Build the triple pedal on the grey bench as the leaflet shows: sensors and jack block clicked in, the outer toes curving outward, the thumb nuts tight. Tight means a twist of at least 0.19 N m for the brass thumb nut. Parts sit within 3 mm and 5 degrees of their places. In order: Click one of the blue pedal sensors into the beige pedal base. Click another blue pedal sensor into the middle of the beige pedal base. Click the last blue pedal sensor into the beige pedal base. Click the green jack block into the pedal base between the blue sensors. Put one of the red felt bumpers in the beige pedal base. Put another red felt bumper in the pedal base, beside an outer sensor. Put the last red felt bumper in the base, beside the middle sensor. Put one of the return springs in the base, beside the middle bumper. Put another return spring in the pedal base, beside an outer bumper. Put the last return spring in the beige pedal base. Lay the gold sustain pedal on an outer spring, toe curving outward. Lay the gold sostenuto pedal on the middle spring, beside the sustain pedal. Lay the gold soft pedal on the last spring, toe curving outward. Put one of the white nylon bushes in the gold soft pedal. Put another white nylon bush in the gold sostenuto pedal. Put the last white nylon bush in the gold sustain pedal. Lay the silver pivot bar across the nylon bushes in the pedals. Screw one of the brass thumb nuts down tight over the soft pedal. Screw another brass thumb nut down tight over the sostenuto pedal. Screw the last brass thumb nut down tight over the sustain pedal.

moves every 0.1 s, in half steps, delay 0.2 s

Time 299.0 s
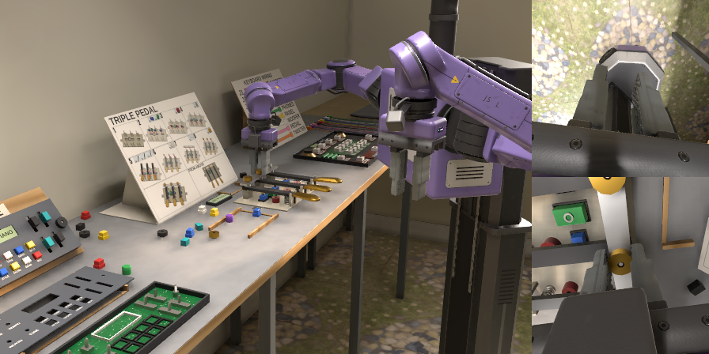C517 R499638695500600500410500543023e563574748 L563588499500600500424500566027e635574490

R500498500500548500500
R500498500500530500500
hold
hold
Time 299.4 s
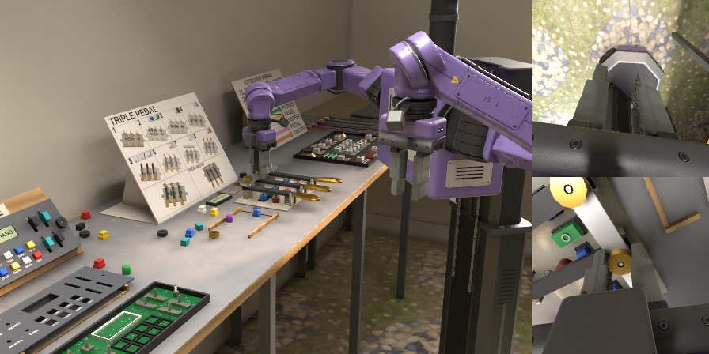C517 R499638695500600500434500575023e563574748 L563588499500600500424500566027e635574490

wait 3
R500496500
hold
hold
R500496500500476500510
R500496500500450500500
R500498500500422500500
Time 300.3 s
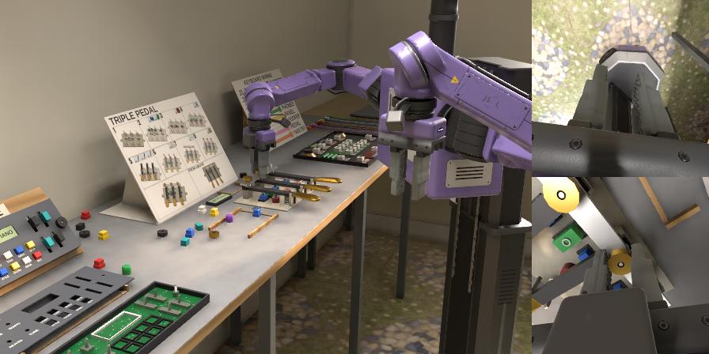C517 R499638695500600500436500577023e563574748 L563588499500600500424500566027e635574490

R500500500500404500500
R500500500500394500500
R500500500500390500500
R500500500500390500500
